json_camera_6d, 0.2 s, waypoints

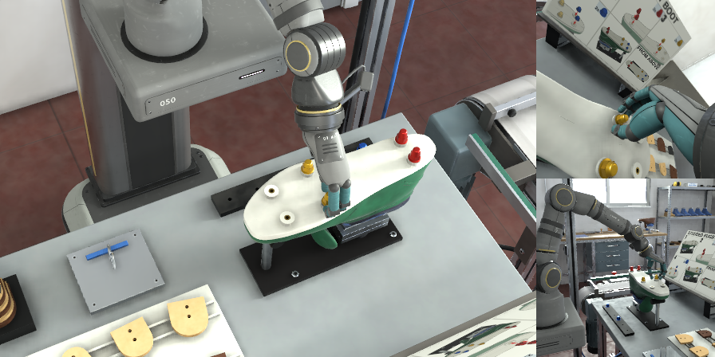R 86 25 1252, -5 57 82, 22 81 -54, 22, tips 13 22 104, 20 57 105, 5 57 105. Base. Camera 1223, 5 -58 -81
{"arm": {"position": [0.086, 0.025, 1.252], "rotation": [0.973, -0.156, 0.170, 0.225, 0.808, -0.544], "gripper": 0.022, "thumb": [0.013, 0.022, 0.104], "index": [0.020, 0.057, 0.105], "middle": [0.005, 0.057, 0.105]}, "base": [0.000, 0.000, 0.000]}

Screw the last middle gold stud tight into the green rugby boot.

{"arm": {"position": [0.086, 0.025, 1.250], "rotation": [0.609, -0.625, 0.487, 0.791, 0.521, -0.320], "gripper": 0.022, "thumb": [0.013, 0.022, 0.104], "index": [0.021, 0.058, 0.105], "middle": [0.006, 0.057, 0.105]}, "base": [0.000, 0.000, 0.000]}
